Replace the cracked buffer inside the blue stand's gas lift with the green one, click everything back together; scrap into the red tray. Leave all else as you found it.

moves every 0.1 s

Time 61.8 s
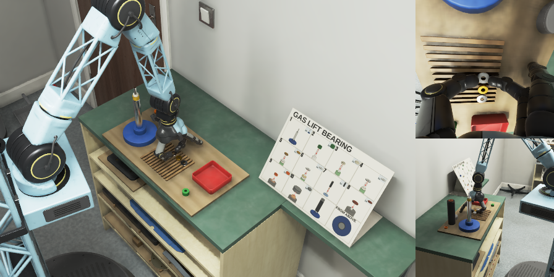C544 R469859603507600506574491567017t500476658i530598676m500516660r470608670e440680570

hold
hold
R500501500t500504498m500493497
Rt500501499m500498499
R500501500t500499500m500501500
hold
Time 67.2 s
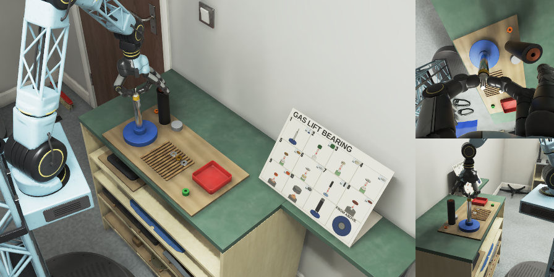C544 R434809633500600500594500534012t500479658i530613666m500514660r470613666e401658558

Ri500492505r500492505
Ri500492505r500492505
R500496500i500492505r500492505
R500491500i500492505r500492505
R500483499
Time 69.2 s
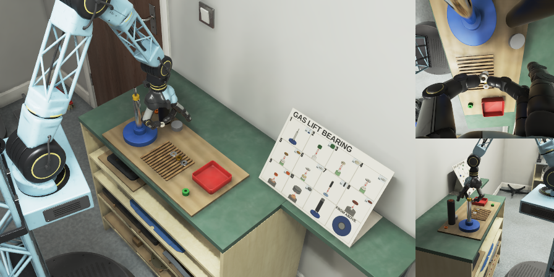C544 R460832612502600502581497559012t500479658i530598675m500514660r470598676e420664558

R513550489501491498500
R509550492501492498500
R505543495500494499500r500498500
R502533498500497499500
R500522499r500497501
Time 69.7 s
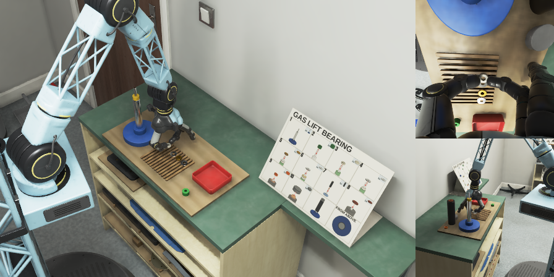C544 R464853609503600503574496567012t500479658i530598675m500514660r470597675e435678570

R499514499
R500508500
R500505500
hold
hold
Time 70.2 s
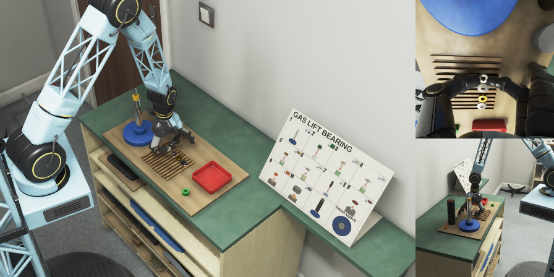C544 R464858609504600503574495567012t500479658i530598675m500514660r470595676e437681574

R500500500
hold
Rt500504498m500494497
Rt500501499m500498499
R500501500t500499500m500501500
hold
R500500500t500498500m500502500
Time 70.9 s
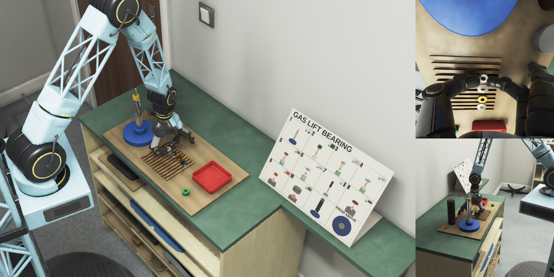C544 R464858609504600503574495567012t500479658i530598675m500514660r470595676e437681574

R500496499t500497500i500509495m500505500r500510495
R500492499t500494500i500515491m500508500r500519489
R500489500t500492500i500519487m500511500r500520488
R500485500t500490501i500517487m500512500r500518488
R499474501500501500500t500493500i500512490r500512491
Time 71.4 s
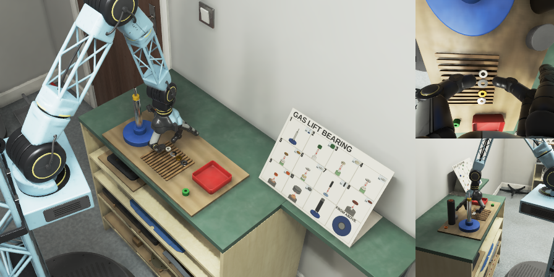C544 R464852609504600503574495567034t500470658i530618662m500527660r470618663e435678571

R498462502500503501500t500497500i500508494r500508493
R495454504500505501500i500505496r500505496
R493451506499508501500
R489450509499509501500
R486451512499509502500i500502498
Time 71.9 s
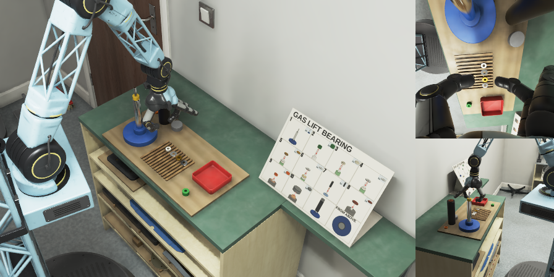C544 R459827613503600503582496557039t500468658i530622659m500530660r470625657e420664558

R483453514499509502500
R480455516499508502500
R476458520499508501500
R473461522499509501500
R471466524499509502500
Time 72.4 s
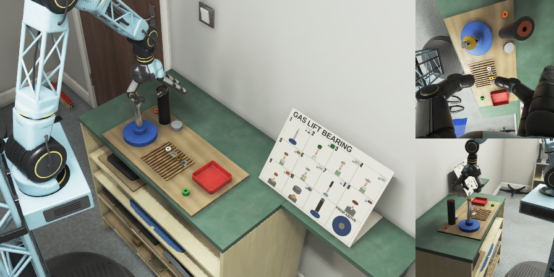C544 R447804622502600501591498542039t500468658i530623659m500530660r470625657e403656550

R470471525499508502500
R473480522499507501500
R477489518499505501500
R485497512
R491501508
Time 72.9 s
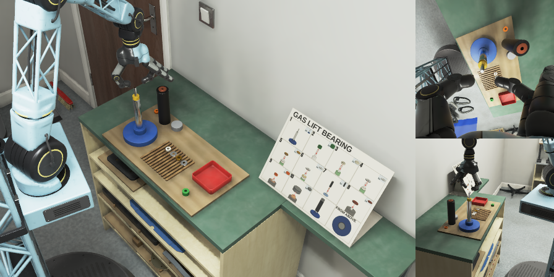C544 R435796632500600500594500534039t500468658i530623659m500530660r470624657e397655550

R495503504
R498504501
R500503500
hold
hold
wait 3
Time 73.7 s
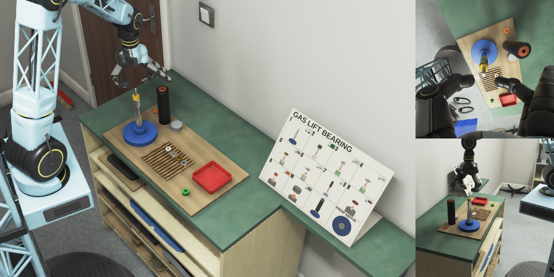C544 R434798632500600500594500534039t500468658i530623659m500530660r470624657e397655551

hold
R500514500t500504500i500502498m500497501
R500528499t500505500m500495501
R500529500t500505500m500495500
R500522499t500504500m500495500
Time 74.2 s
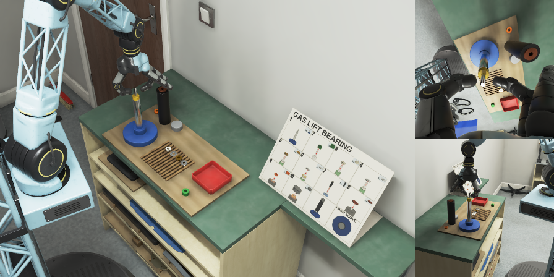C544 R434807633500600500594500534031t500472658i530622660m500526661r470624657e401657556

R500514499m500494500
R500509500t500502500m500495500
Rt500503500m500495500
Rt500503500m500495500
Rt500504500m500495500
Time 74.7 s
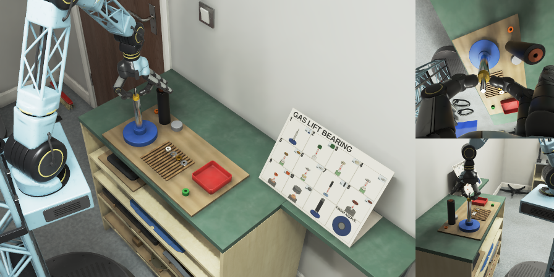C544 R434811632500600500594500534021t500475659i530622660m500519660r470624657e402659559

Rt500504500m500495500
Rt500504499m500495499
Rt500501499m500498499
Rt500502498i500501499m500494497r500498502
Ri500499501r500496503
Rt500504498i500498502m500493497r500495504
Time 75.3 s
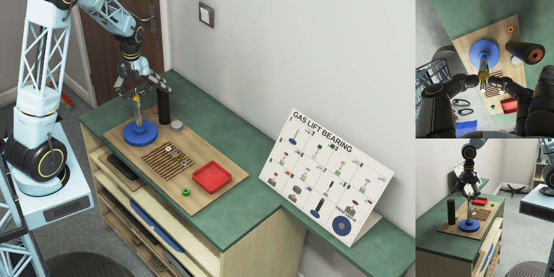C544 R434811632500600500594500534016t500477659i530620661m500516660r470621660e402658559

Rt500505498i500497502r500495504
Rt500506497i500496503m500492496r500492506
Ri500496503m500491496r500492506
Rt500507496i500493505m500490495r500492506
Ri500492505r500492505
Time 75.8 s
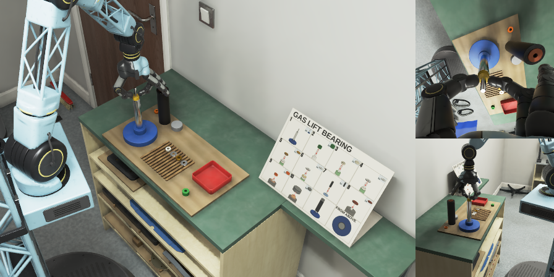C544 R434811632500600500594500534016t500477659i530615665m500516660r470612667e402658559

Rt500508496i500493505m500489494r500493505
R500496500i500492505m500488494r500494504
R500491500i500492505m500487494r500493504
R500484499m500487493r500496502
R500479499t500509495i500495503r500496502
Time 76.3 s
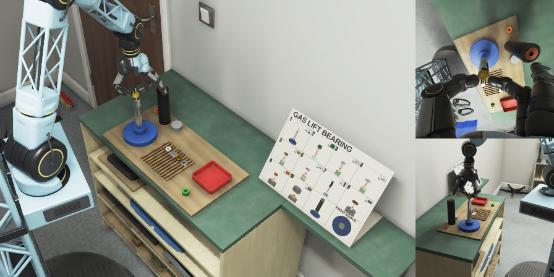C544 R434806632500600500594500534016t500477659i530603673m500516661r470602673e401657556

R500476500i500496502r500496502
R500476500
R500476500
R501476499i500497501r500497501
R505480496
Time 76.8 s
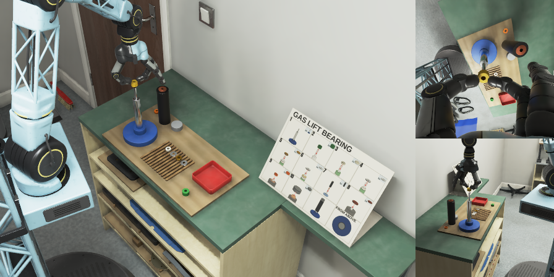C544 R434793632500600500594500534016t500477659i530598675m500516661r470597675e396654549

R510486492
R517495486500501500500i500497501r500498501
R524503479500503500500
R531512473500504500500
R535518470500504500500
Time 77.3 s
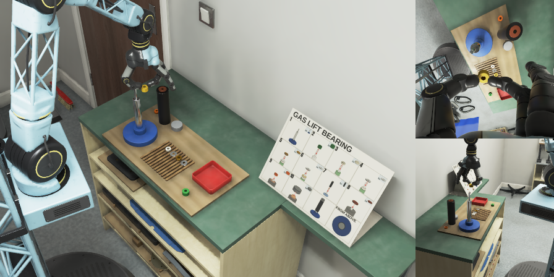C544 R444793623500600500595500531016t500477659i530594676m500516661r470595676e396653545

R537523469500504499500
R536525469500505499500
R535526469500505499500
R535526470500504499500
R534528470500504498500
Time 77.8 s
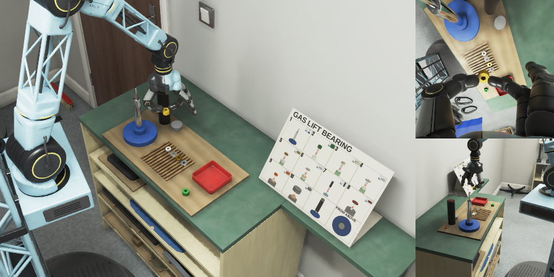C544 R464806607501600501597499523016t500477659i530594676m500516661r470595676e407656547

R533529471500505498500
R533529471500505499500
R534529471500504499500
R533530472500504498500e532514502
R532530472500504498500
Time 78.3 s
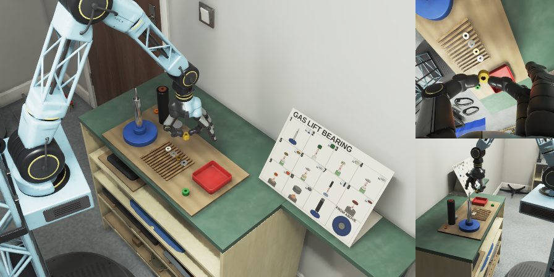C544 R484824590502600500599498514016t500477659i530594676m500516661r470595676e423663549

R532531472500505499500
R532532472500505499500
R532533473500504498500
R530532474500504498500
R524527479500504499500
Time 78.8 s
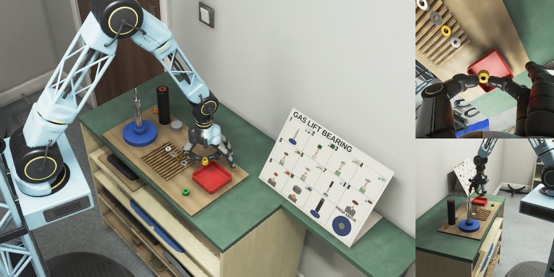C544 R501842575503600500600497506016t500477659i530594676m500516661r470595676e442673550

R518522485
R511515490500501499500
R507510494
R503507497
R501505499
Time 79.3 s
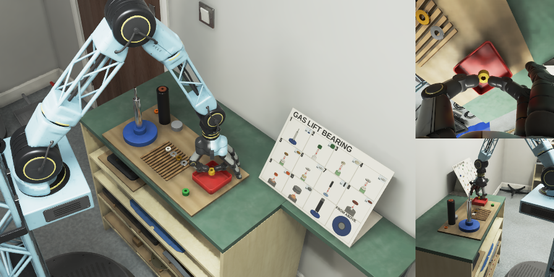C544 R506849571504600500600496504016t500477659i530594676m500516661r470595676e450679549

hold
hold
hold
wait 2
R500509500
R500517500
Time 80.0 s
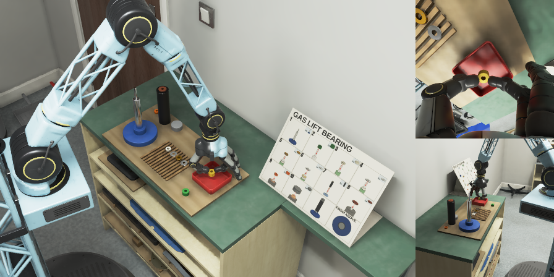C544 R506851572504600500600496504016t500477659i530594676m500516661r470595676e451680550

R500518500
R499513500
R499508500
R500506500
hold
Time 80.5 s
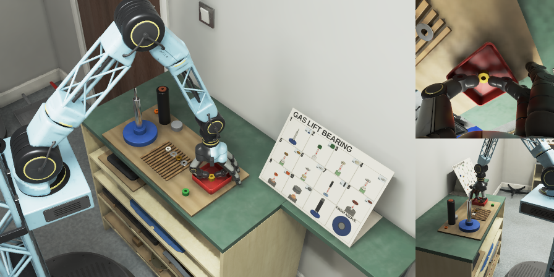C544 R506857572504600500600496504016t500477658i530594676m500516661r470595676e456684552

hold
Rt500506497m500490494
R500501500t500502499m500496498
Rt500499500m500501500
hold
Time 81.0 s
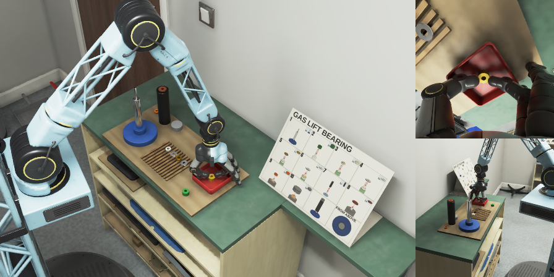C544 R506857572504600500600496504016t500477658i530594676m500517661r470595676e456685552

R499497500t500498500m500501500
R499492500t500498500m500502500
R500489500t500496500i500509496m500505500r500508496
R500487499t500494500i500518490m500508500r500517491
R496486496t500491500i500520489m500511500r500519489
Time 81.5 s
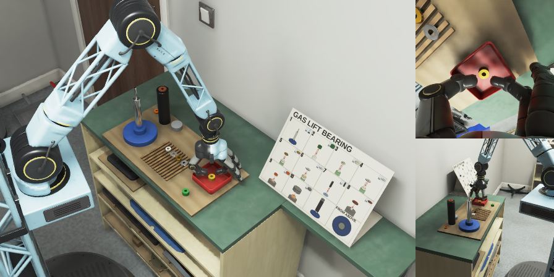C544 R506852571504600500600496504027t500473658i530606671m500523661r470606671e453682551

R492485494500501500500i500518488r500516489
R491489493500507500500t500496500i500514490m500506499r500513490
R491494493500513500500t500499500i500509492r500511491
R491496493500517501500i500506495
R490497493500518501500i500503497
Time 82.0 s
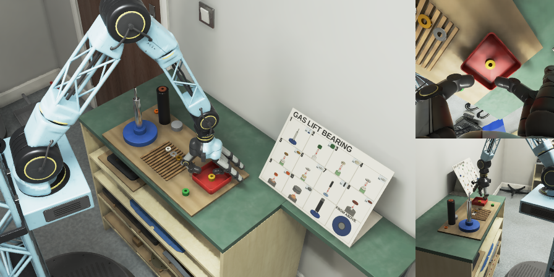C544 R501848567504600500599496484039t500467658i530624658m500530660r470623658e447677550

R490497492500519501500
R490498493501519501500r500501499
R490498493501519501500
R490499492500519501500
R491499492500518500500
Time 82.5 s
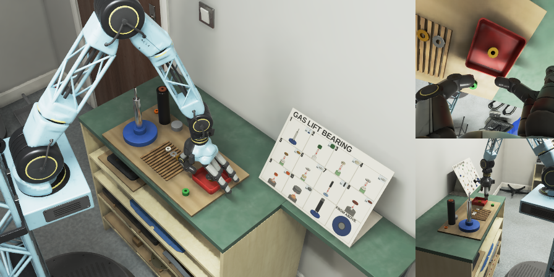C544 R495847563502600500586498450039t500468658i530624657m500530660r470624657e443675551

R490499493500518500500
R490499492500519501500
R490500493500519501500
R490500492500518501500
R490500492500518501500
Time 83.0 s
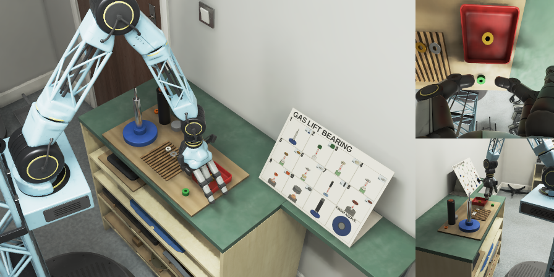C544 R490846559501600500563499423039t500468658i530624657m500530660r470624657e440673553

R490501492500519501500
R490502493500519501500
R490501493500518500500
R490502492500516500500
R490503492500510500500
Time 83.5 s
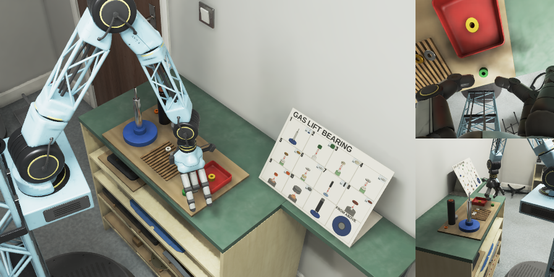C544 R485847555500600500535500406039t500468658i530624657m500530660r470624657e438672554

R492504494
R495504496
R497503497
R499502499
hold
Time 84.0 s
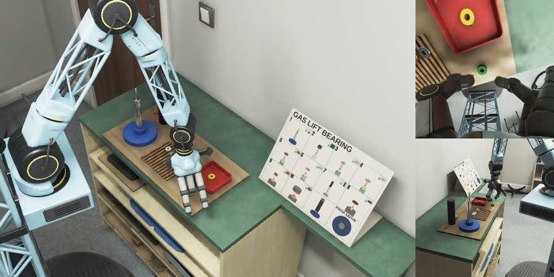C544 R483849553500600500534500406039t500468658i530624657m500530660r470624657e439673553

hold
hold
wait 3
R499510501t500504500m500497500
R498520502t500506500m500495500
R499521502t500505500
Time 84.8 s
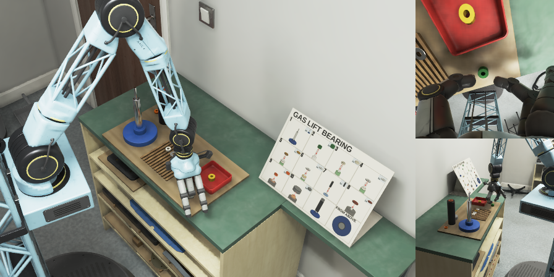C544 R482855554500600500534500406032t500471658i530624657m500527660r470624657e443675554

R499515501t500504500m500495500
R499509500m500495500
R500506500t500502500m500495500
R500503500t500503500m500495500
Rt500504499m500495500
